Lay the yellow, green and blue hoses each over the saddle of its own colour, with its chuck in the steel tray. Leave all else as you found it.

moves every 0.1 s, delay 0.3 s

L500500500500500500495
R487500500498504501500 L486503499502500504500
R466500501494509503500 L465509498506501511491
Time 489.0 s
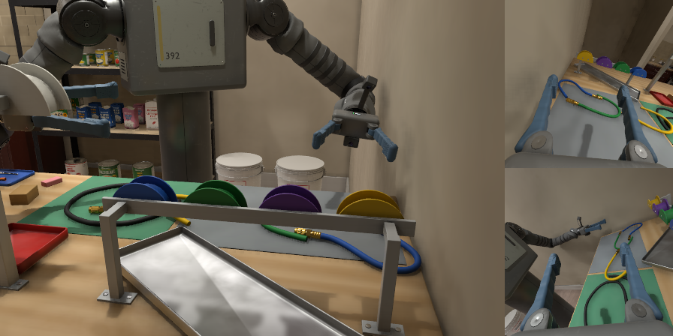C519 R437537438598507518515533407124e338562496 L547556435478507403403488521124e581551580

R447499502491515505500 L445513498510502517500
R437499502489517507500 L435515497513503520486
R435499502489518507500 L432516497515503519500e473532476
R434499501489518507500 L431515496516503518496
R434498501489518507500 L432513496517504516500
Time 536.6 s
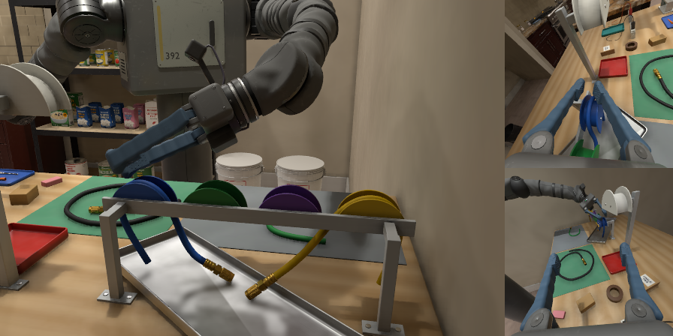C519 R381536439590522461461499408124e335555540 L454546384411542482506549587022e532497474

L507482538e542470520
L500491533500497504500e539485518
L489503520500491510503e532511514
L480514508499487515500e525536510
L476518502499484517500e521553509
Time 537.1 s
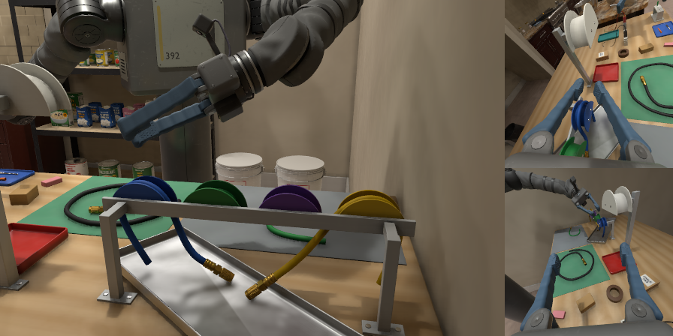C519 R381536439590522461461499408124e335555540 L456538396411541481504550587022e548485481

L478517501499483516500e518562511
L479516502500482516504e515571514
L482514502500481516500e510577518
L485513502500480515500e503584523
L488512502500480514500
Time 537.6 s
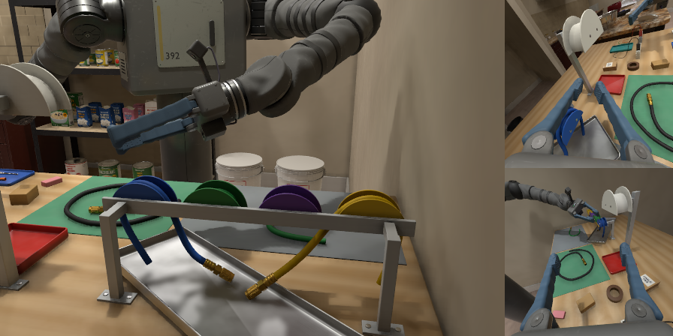C519 R381536439590522461461499408124e335555540 L447544398411522461475548584026e557505485

L491510502501479513500
L496508503502479513500
L500506504503478512503
L508504505504478510500e470575542
L514502506505477508504e469564541
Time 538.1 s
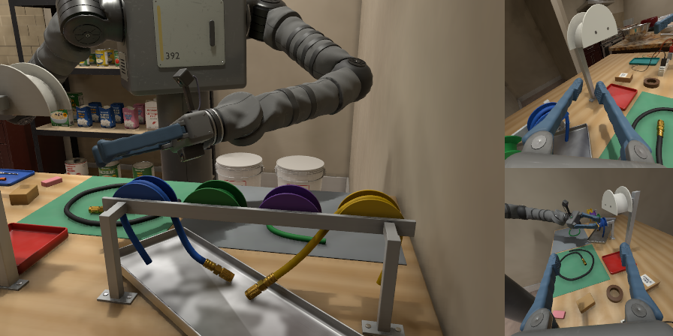C519 R381536439590522461461499408124e335555540 L442549399423506437444539573026e555539495

L523500507507477506500e474550537
L529499508509478504504e480537531
L537497509512479502500e488525525
L543497511514480501500e495516519
L548498512515481500500
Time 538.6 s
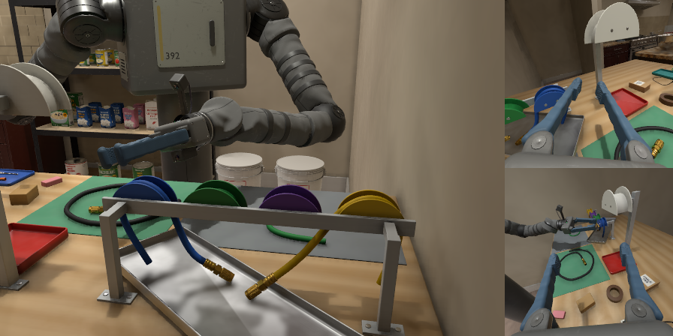C519 R381536439590522461461499408124e335555540 L448550402446505416420526553031e545563511

L552501513516482499500
L556504514517483499500
L559508514518484499503e511500508
L559514515519485500500e510500509
L559519515520485501504e509501510
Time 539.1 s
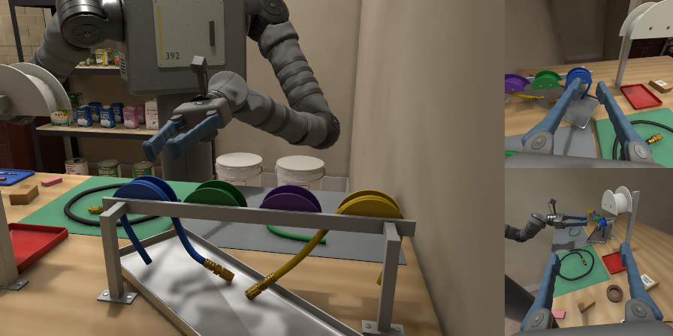C519 R381536439590522461461499408124e335555540 L469549407470524408408516535031e546567517

L558526516519485502500
L556532517519484503505
L553540517518484504500
L549545517517484506500e504508520
L537538513513487505500
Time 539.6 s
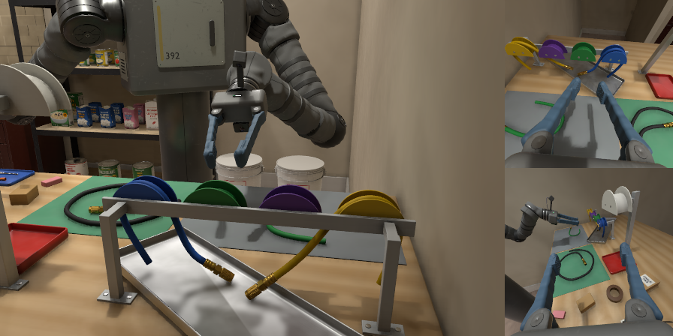C519 R381536439590522461461499408124e335555540 L493558414489548413402507517036e551568523

L521524508
hold
hold
hold
hold
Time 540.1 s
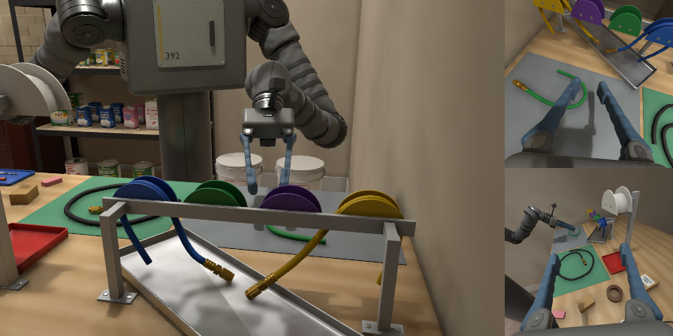C519 R381536439590522461461499408124e335555540 L507571419498561421400500502036e552570529

hold
L499517495
L499533492
L500542492
L501536495
L500523498e498505509
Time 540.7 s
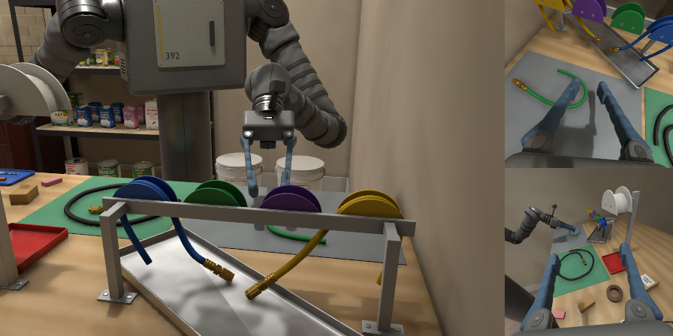C519 R381536439590522461461499408124e335555540 L507575418499562421400500502036e552571530

hold
hold
L500501500500500500490
L500501500501500500490
L500501500501500500490
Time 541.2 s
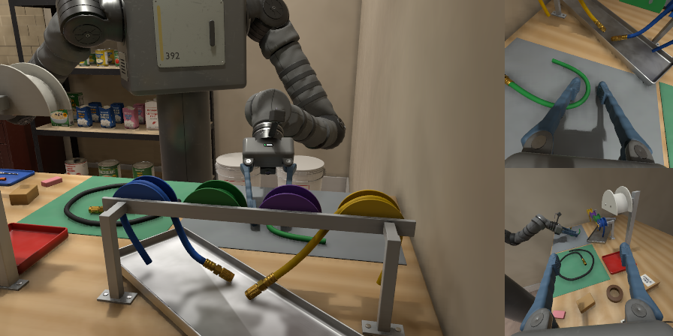C519 R382536439590522461461499408124e335555540 L507585416499561421400500502036e552572533

hold
L500501500500500500500
L500501500500500500474
hold
L500501500500500500500
hold
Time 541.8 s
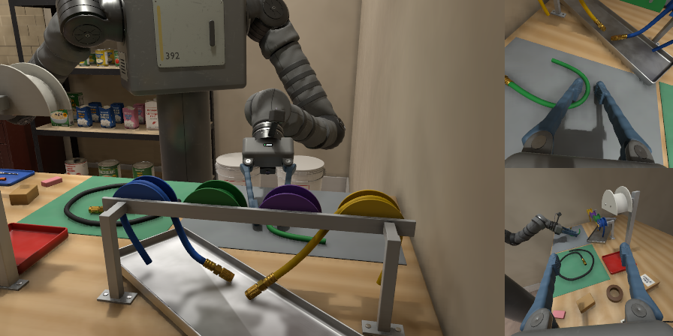C519 R381536439590522461461499408124e335555540 L507585416498562421400500502026e552572533

hold
hold
hold
L506485499
L513471498499498502500
L522456496497494505500
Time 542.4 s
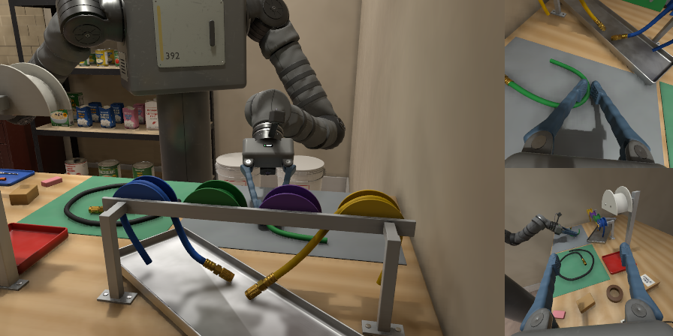C519 R382536439590522461461499408124e335555540 L507585416498562421400500502007e552572533

L527453496496489509500e502496493
L531450496494485512500e497499494
L533450496493483514500e494501493
L534449495493482514500e493500490
L534449495493481514500
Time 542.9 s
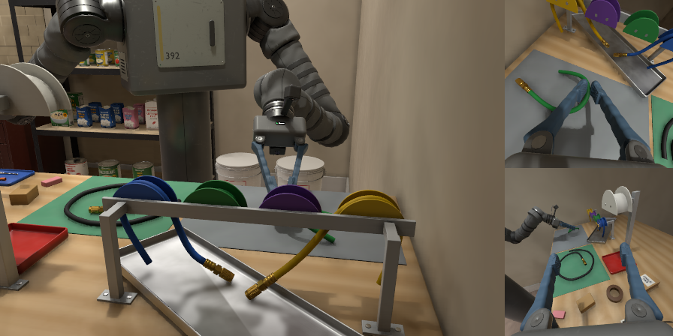C519 R381536439590522461461499408124e335555540 L514571415500559419400493495007e554570531

L534449496493481515500
L533449496492481515500
L533450496492482515500e487495478
L531453496493483513500e485494476
L523466497495487509500
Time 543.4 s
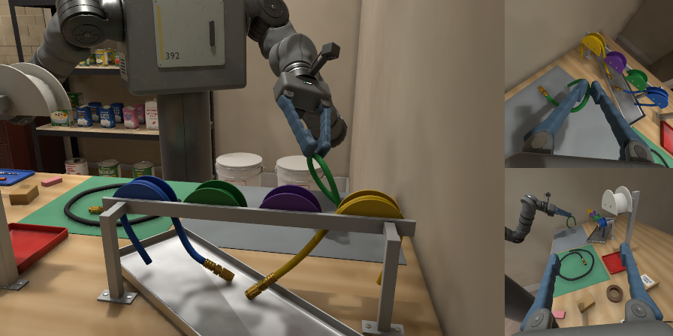C519 R381536439590522461461499408124e335555540 L528550414510552415409471471007e551570526

hold
hold
L501499500
hold
hold
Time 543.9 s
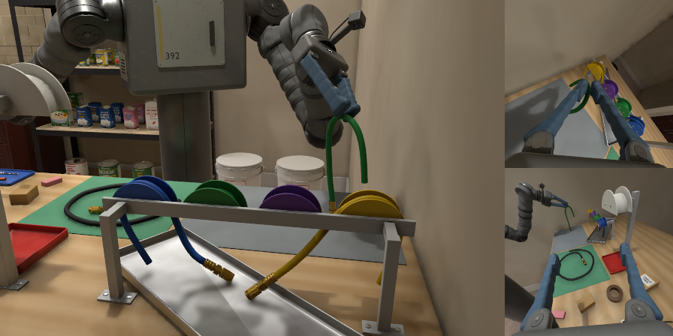C519 R381536439589522461461499408124e335555540 L538535412519547414421455458007e547568518

hold
hold
hold
hold
hold
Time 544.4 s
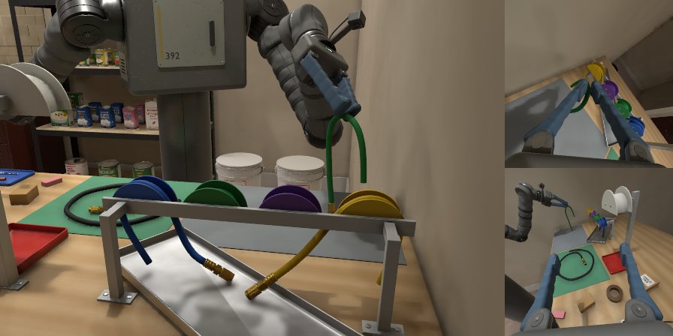C519 R381536439590522461461499408124e335555540 L538535412519547414421455458007e547568518

hold
hold
hold
hold
hold
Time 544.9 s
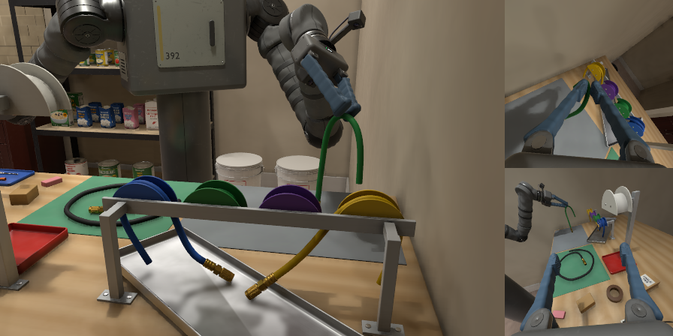C519 R382536439590522461461499408124e335555540 L538535412519547414421455458007e547568518

hold
hold
hold
hold
hold
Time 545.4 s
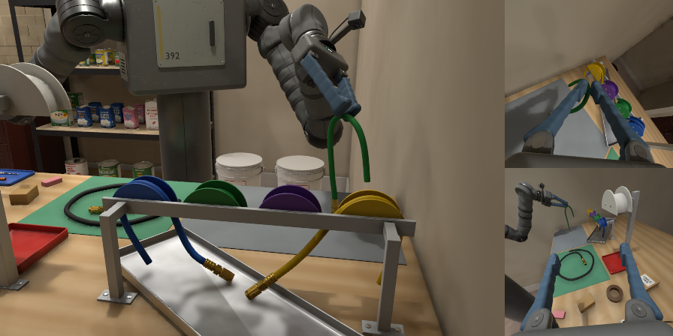C519 R382536439590522461461499408124e335555540 L538535412519547414421455458007e547568518

hold
hold
hold
hold
hold
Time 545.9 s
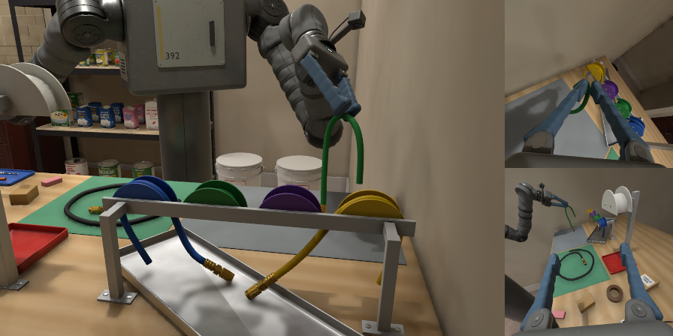C519 R382536439590522461461499408124e335555540 L538535412519547414421455458007e547568518

hold
hold
hold
hold
hold
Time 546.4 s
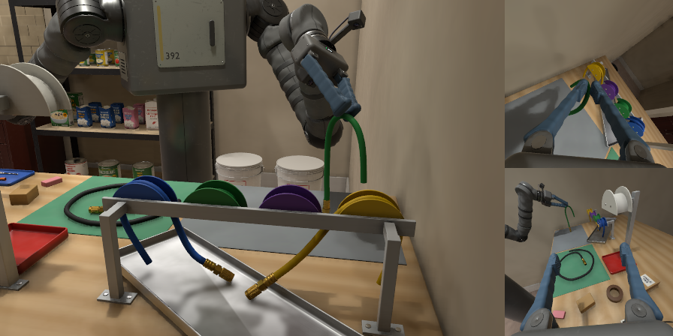C519 R382536439590522461461499408124e335555540 L538535412519547414421455458007e547568518

hold
hold
hold
hold
hold
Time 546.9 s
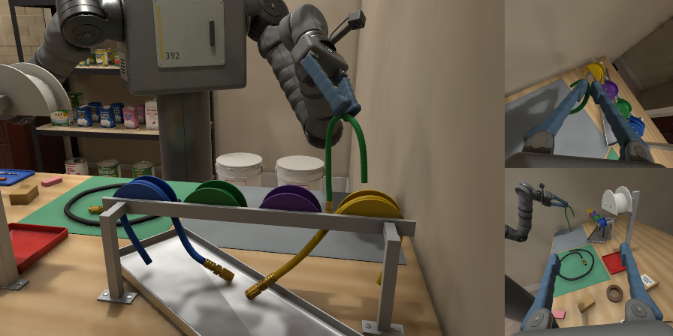C519 R382536439590522461461499408124e335555540 L538535412519547414421455458007e547568518

hold
hold
hold
hold
hold
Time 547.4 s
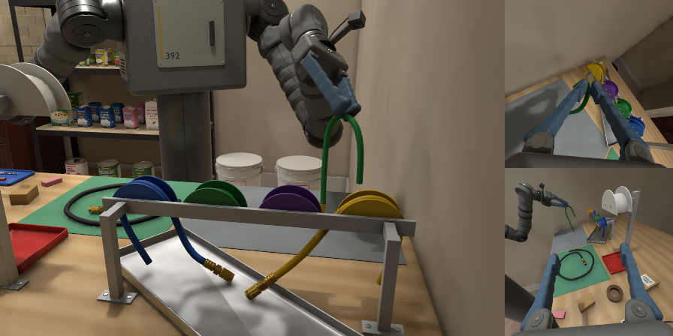C519 R382536439590522461461499408124e335555540 L538535412519547414421455458007e547568518

hold
hold
hold
hold
hold
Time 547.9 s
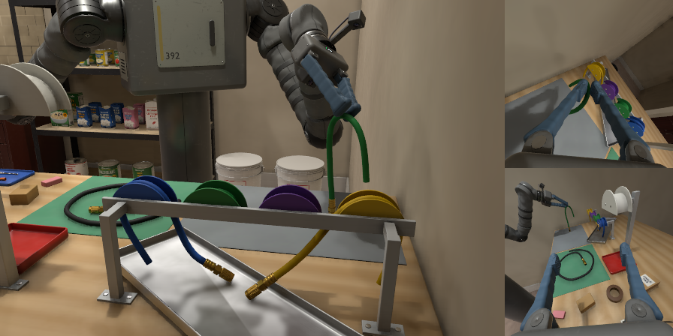C519 R382536439590522461461499408124e335555540 L538535412519547414421455458007e547568518

hold
hold
hold
hold
hold
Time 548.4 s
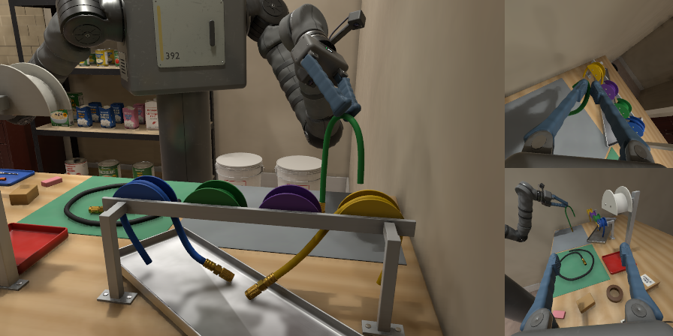C519 R382536439590522461461499408124e335555540 L538535412519547414421455458007e547568518

hold
hold
hold
hold
hold
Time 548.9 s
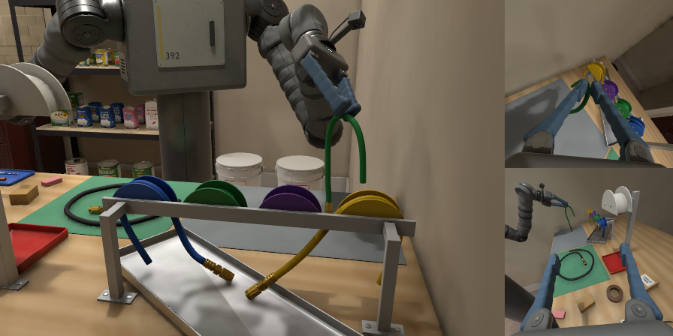C519 R382536439590522461461499408124e335555540 L538535412519547414421455458007e547568518

hold
hold
hold
hold
hold
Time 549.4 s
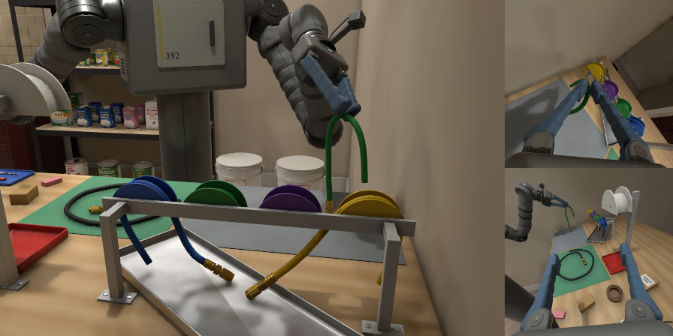C519 R382536439590522461461499408124e335555540 L538535412519547414421455458007e547568518

hold
hold
hold
hold
hold
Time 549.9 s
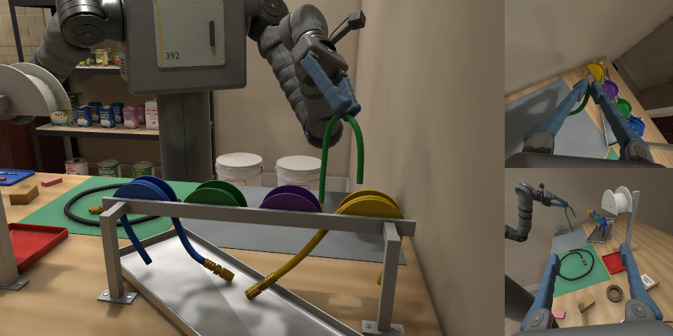C519 R381536439590522461461499408124e335555540 L538535412519547414421455458007e547568518

hold
hold
hold
hold
hold
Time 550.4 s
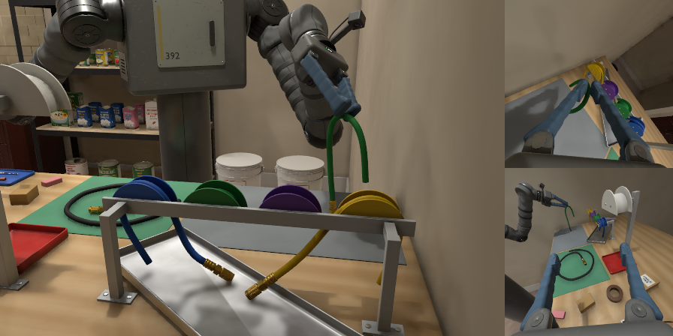C519 R382536439590522461461499408124e335555540 L538535412519547414421455458007e547568518

hold
hold
hold
hold
hold
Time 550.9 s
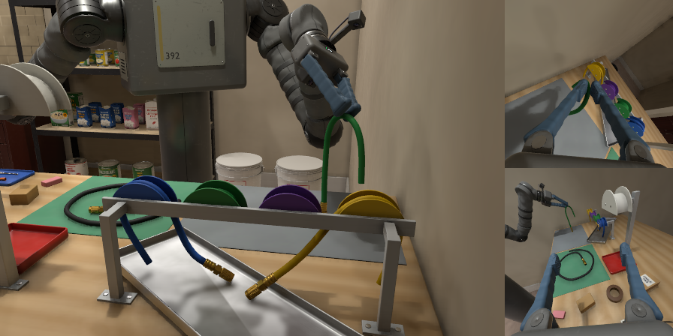C519 R382536439590522461461499408124e335555540 L538535412519547414421455458007e547568518

hold
hold
hold
hold
hold
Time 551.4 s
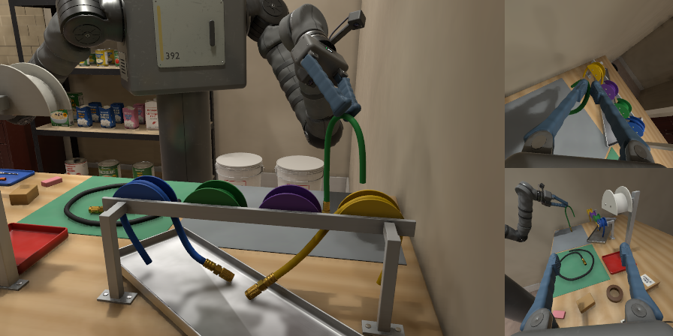C519 R382536439590522461461499408124e335555540 L538535412519547414421455458007e547568518

hold
hold
hold
hold
hold
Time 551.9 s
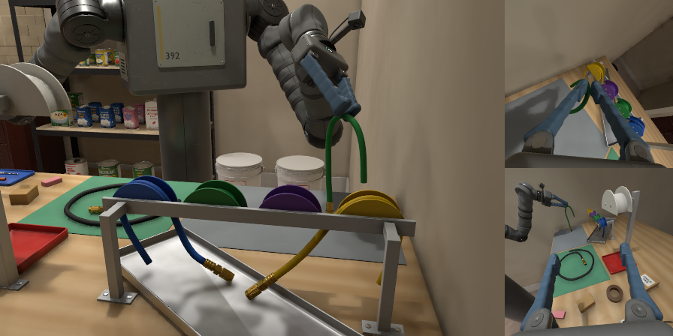C519 R382536439590522461461499408124e335555540 L538535412519547414421455458007e547568518

hold
hold
hold
hold
hold
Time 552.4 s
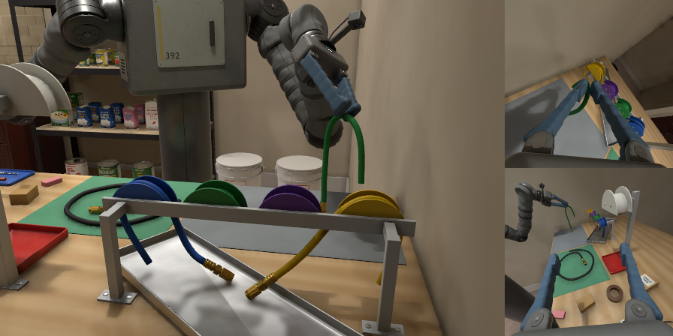C519 R382536439590522461461499408124e335555540 L538535412519547414421455458007e547568518

hold
hold
hold
hold
hold
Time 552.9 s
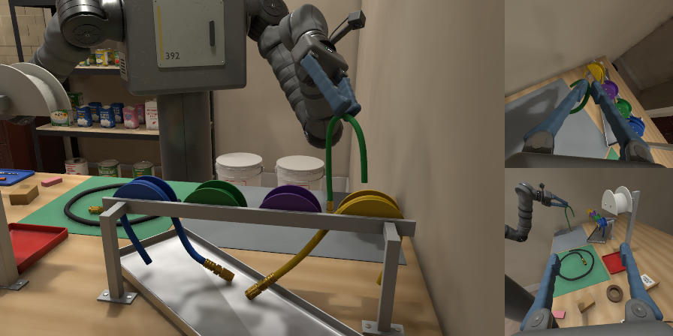C519 R382536439590522461461499408124e335555540 L538535412519547414421455458007e547568518

hold
hold
hold
hold
hold
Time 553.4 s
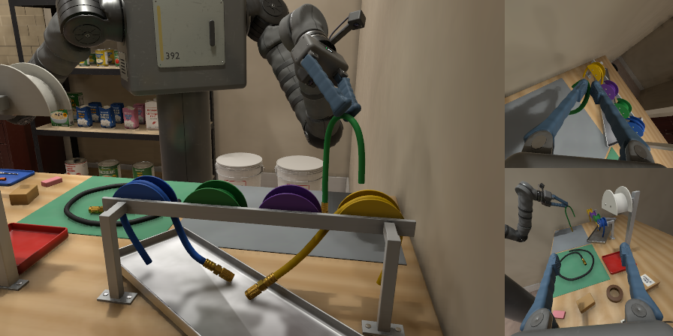C519 R382536439590522461461499408124e335555540 L538535412519547414421455458007e547568518

hold
hold
hold
hold
hold
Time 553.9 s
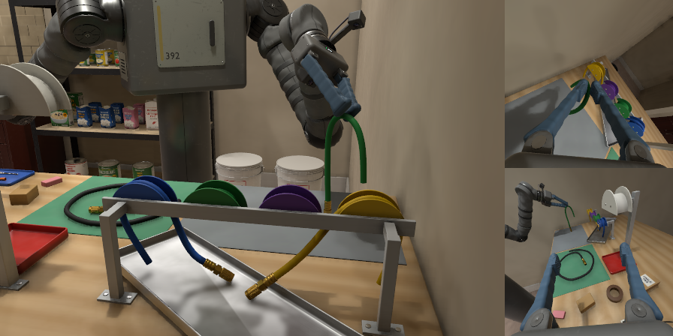C519 R382536439590522461461499408124e335555540 L538535412519547414421455458007e547568518

hold
hold
hold
hold
hold
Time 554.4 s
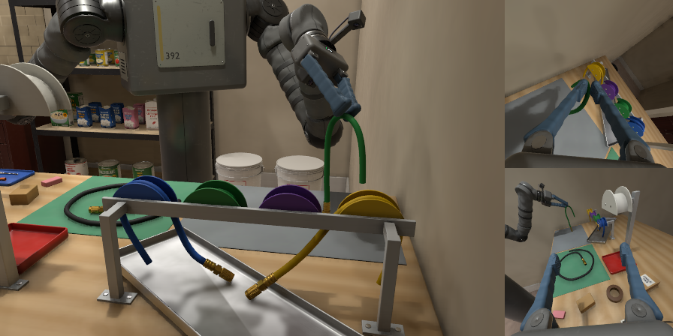C519 R382536439590522461461499408124e335555540 L538535412519547414421455458007e547568518

hold
hold
hold
hold
hold
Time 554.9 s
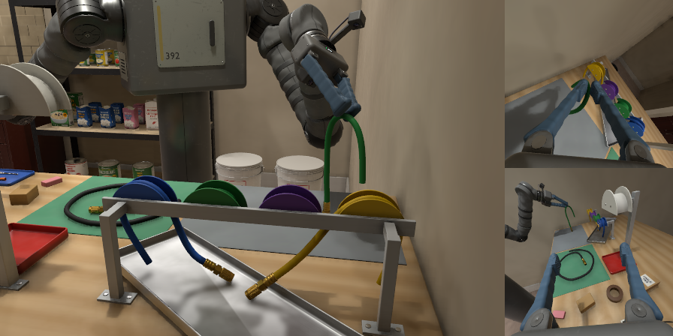C519 R382536439590522461461499408124e335555540 L538535412519547414421455458007e547568518

hold
hold
hold
hold
hold
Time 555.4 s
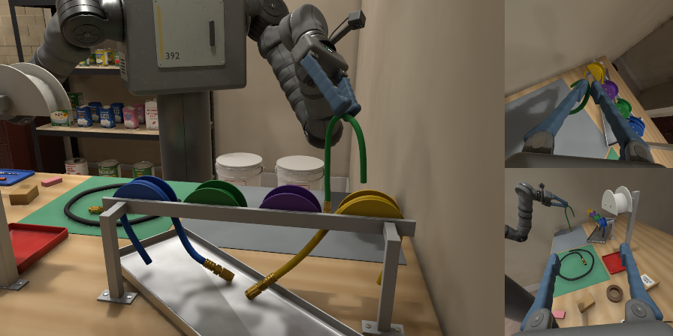C519 R382536439590522461461499408124e335555540 L538535412519547414421455458007e547568518

hold
hold
hold
hold
hold
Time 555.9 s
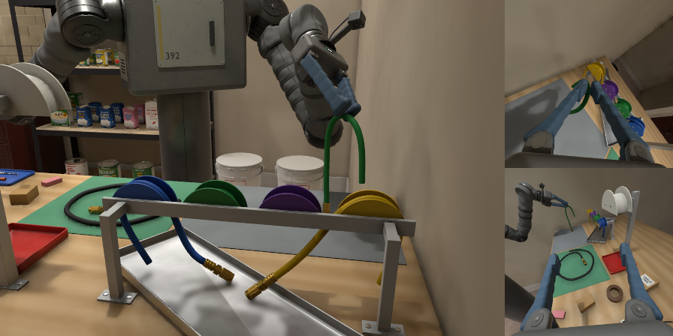C519 R382536439590522461461499408124e335555540 L538535412519547414421455458007e547568518

hold
hold
hold
hold
hold
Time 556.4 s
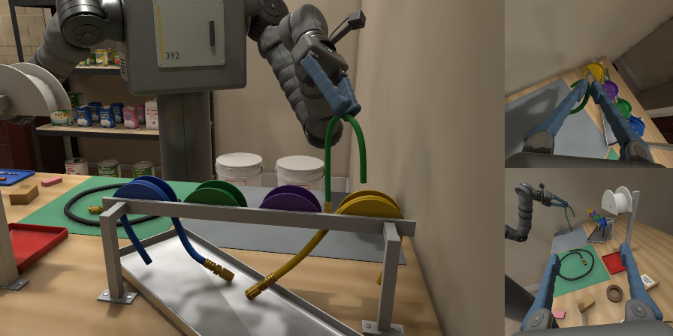C519 R382536439590522461461499408124e335555540 L538535412519547414421455458007e547568518

hold
hold
hold
hold
hold
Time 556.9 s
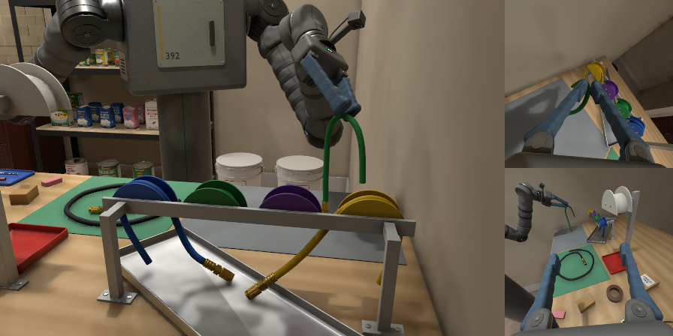C519 R382536439590522461461499408124e335555540 L538535412519547414421455458007e547568518

hold
hold
hold
hold
hold
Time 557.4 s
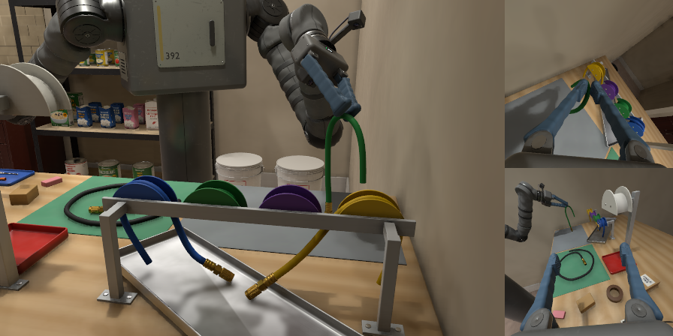C519 R382536439590522461461499408124e335555540 L538535412519547414421455458007e547568518

hold
hold
hold
hold
hold
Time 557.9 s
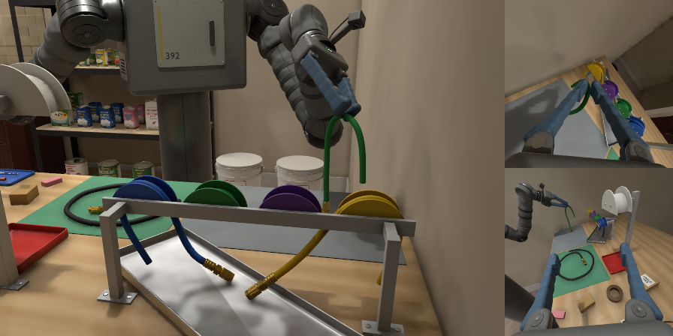C519 R382536439590522461461499408124e335555540 L538535412519547414421455458007e547568518

hold
hold
hold
hold
hold
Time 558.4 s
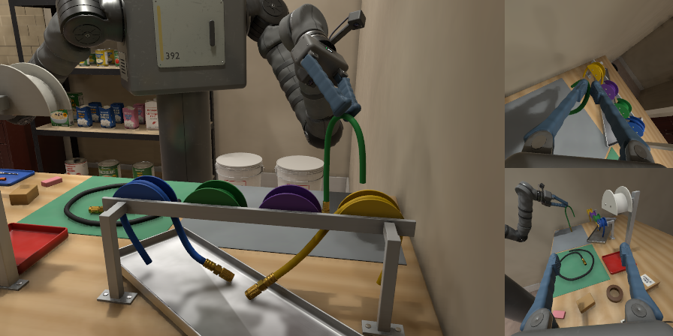C519 R382536439590522461461499408124e335555540 L538535412519547414421455458007e547568518

hold
hold
hold
hold
hold
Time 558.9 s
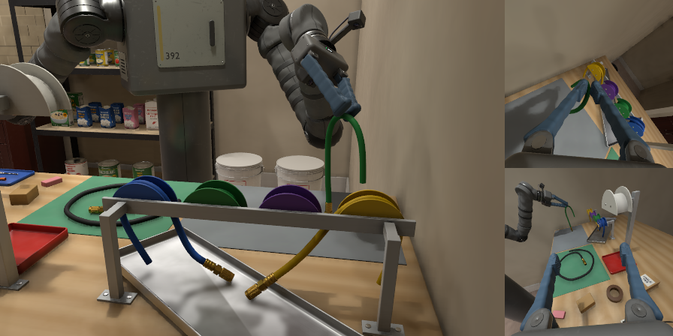C519 R382536439590522461461499408124e335555540 L538535412519547414421455458007e547568518

hold
hold
hold
hold
hold
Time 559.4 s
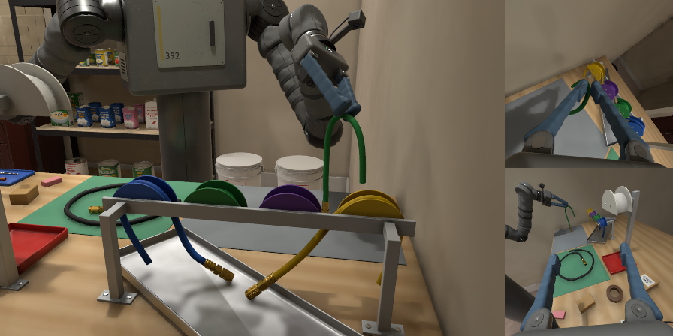C519 R382536439590522461461499408124e335555540 L538535412519547414421455458007e547568518

hold
hold
hold
hold
hold
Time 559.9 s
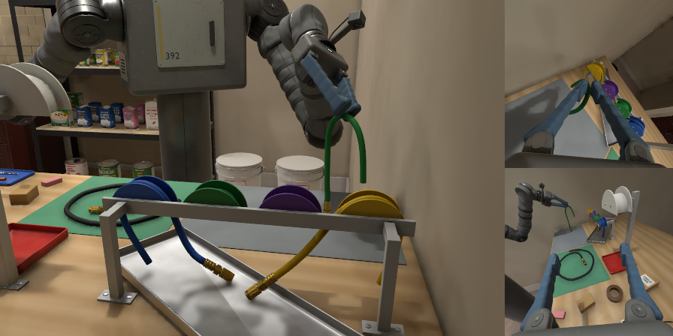C519 R382536439590522461461499408124e335555540 L538535412519547414421455458007e547568518

hold
hold
hold
hold
hold
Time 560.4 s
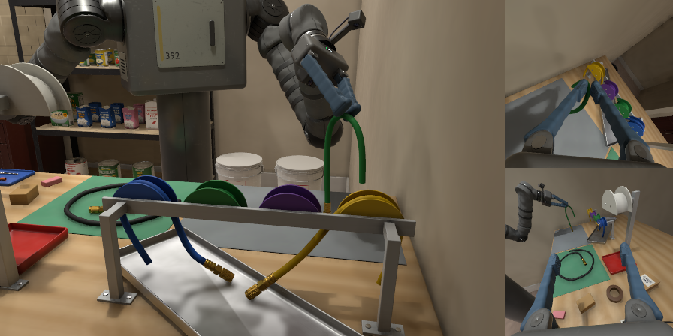C519 R382536439590522461461499408124e335555540 L538535412519547414421455458007e547568518

hold
hold
hold
hold
hold
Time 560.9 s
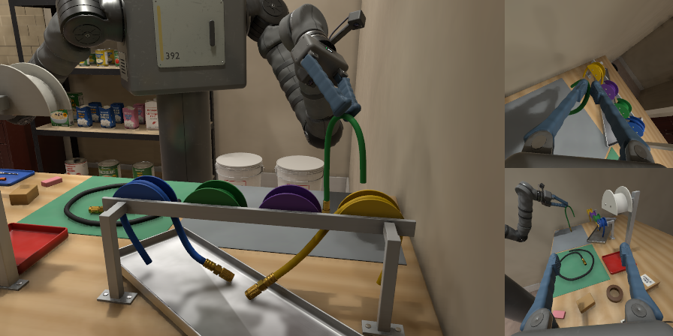C519 R382536439590522461461499408124e335555540 L538535412519547414421455458007e547568518

hold
hold
hold
hold
hold
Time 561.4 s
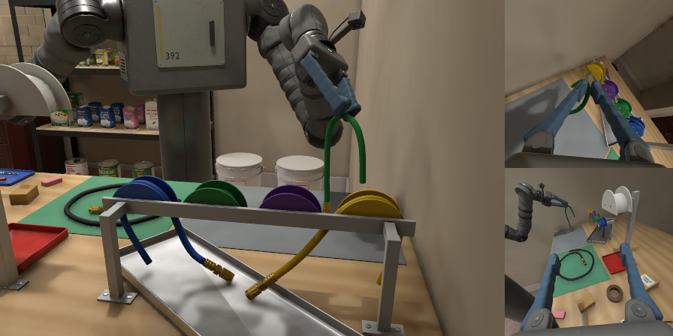C519 R382536439590522461461499408124e335555540 L538535412519547414421455458007e547568518

hold
hold
hold
hold
hold
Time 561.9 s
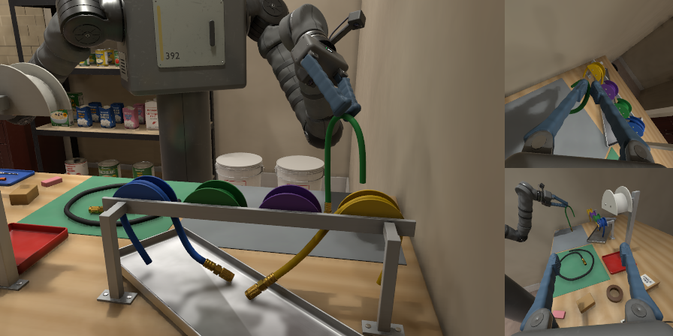C519 R382536439590522461461499408124e335555540 L538535412519547414421455458007e547568518

hold
hold
hold
Le518491502
Le537480505
